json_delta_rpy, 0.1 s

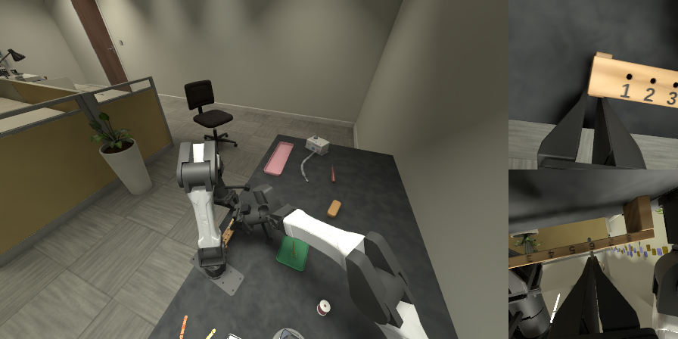R 189 320 62, -39 81 -44, -91 -42 2, 3. L 299 379 17, 5 -36 -93, -99 -17 1, 13. Camera -88 46 657, 65 42 -63, 54 -84 0

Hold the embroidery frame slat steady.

{"right": {"position": {"x": 0.0, "y": 0.0, "z": -0.7}, "rotation": {"roll": -0.2, "pitch": 0.1, "yaw": 0.0}, "grip": 0.40}, "left": {"grip": 0.04}}
